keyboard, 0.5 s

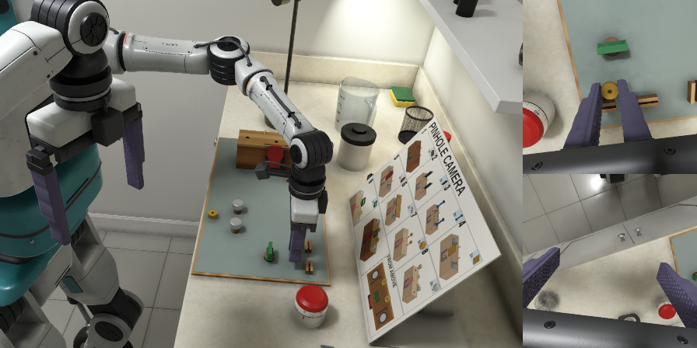R -187 458 510, 0 100 0, 50 0 86, 128. L 128 742 717, 0 100 0, 4 0 100, 20. Base. Camera 789, 5 60 80, 100 -8 0

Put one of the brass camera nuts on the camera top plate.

L> a1 r35 w103 q26 x20
